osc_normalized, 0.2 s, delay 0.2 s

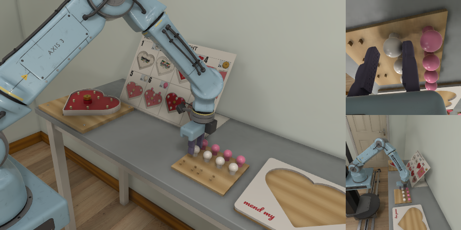R 544 -243 841, -1 -1 -100, 100 -3 -1, 34. Base. Camera -73 -570 1303, 73 50 -47, 60 -80 6

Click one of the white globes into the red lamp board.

[0.004, 0.003, -0.002, 0.000, 0.000, 0.000, 1.00, 0.000, 0.000, 0.000]
